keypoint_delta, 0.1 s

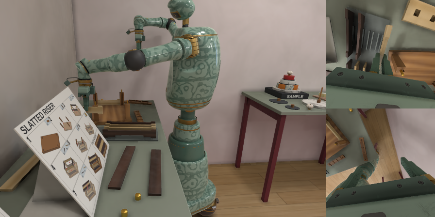R -179 114 1758, 0 100 1, 1 -1 100, 110. L -383 367 1103, -1 100 0, -9 0 100, 7. Base. Camera 485, 1 31 95, 100 -4 0

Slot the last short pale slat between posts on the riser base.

R500500500 L531470530501499494502500508 B500500500
